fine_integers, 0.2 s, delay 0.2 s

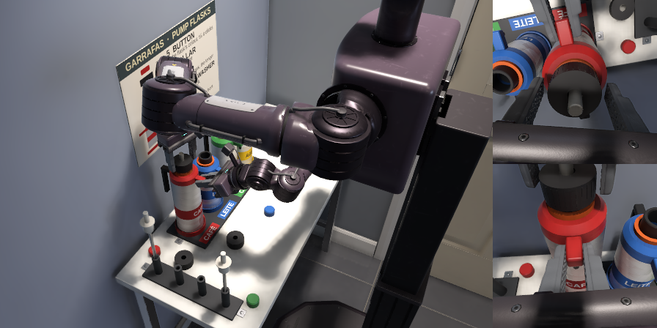R 476 47 234, 87 2 -49, 2 -100 1, 17. L 536 49 288, 0 0 -100, 27 96 0, 66. Base. Camera -57 784 1111, 35 -66 -67, -88 -47 0
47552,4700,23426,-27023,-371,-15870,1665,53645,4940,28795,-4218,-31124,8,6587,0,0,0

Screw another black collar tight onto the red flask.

47533,4698,23423,-26969,-376,-15911,0,53638,4740,28785,9176,-30016,22,6587,-6,3,4
